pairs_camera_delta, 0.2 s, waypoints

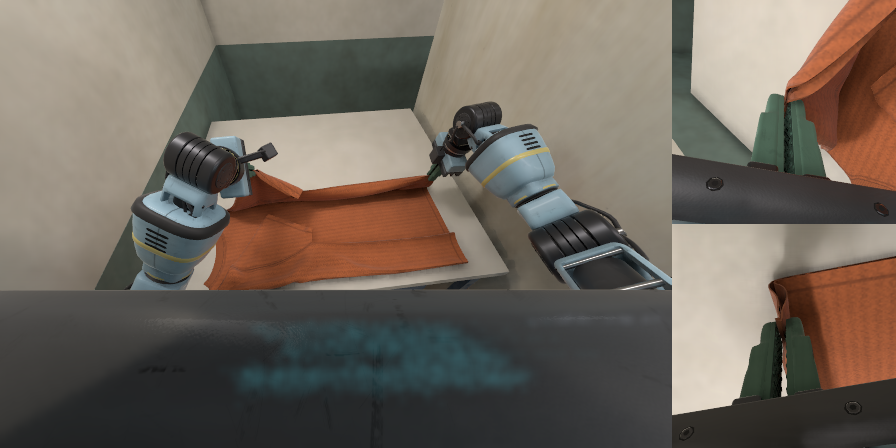R 293 -149 698, -8 38 92, 12 92 -37, 6. L -206 -126 545, -4 -18 98, 10 98 18, 3. Base. Head 0 54. Camera 714, 0 -58 -81

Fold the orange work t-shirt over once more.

R: position x=+15 y=-4 z=+3 rotation rx=+0.7 ry=-0.9 rz=-1.7 grip=+1 | L: position x=+10 y=-16 z=+12 rotation rx=-0.5 ry=-1.2 rz=-2.0 grip=-2 | base forward=-10 left=+0 turn_left=+1.3 | head pan=+0.8 tilt=-0.3
